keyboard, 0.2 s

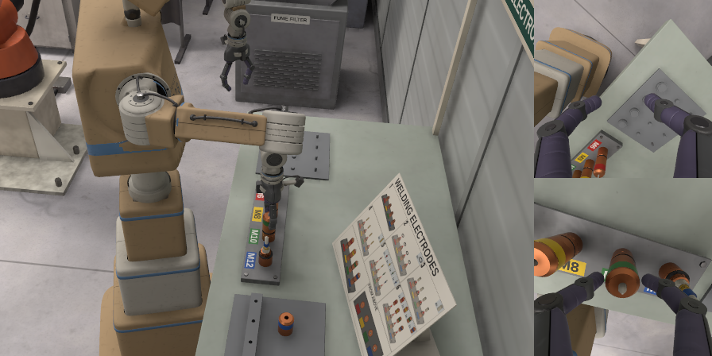R 48 1145 1133, 0 100 0, 16 0 -99, 43, tips 0 -30 145, 0 30 146. L -61 1024 1623, 0 100 0, 79 0 61, 49, tips 0 33 146, 0 -33 147. Base. Camera 1245, 2 66 75, 100 -4 0

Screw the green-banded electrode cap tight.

R> q24 x1
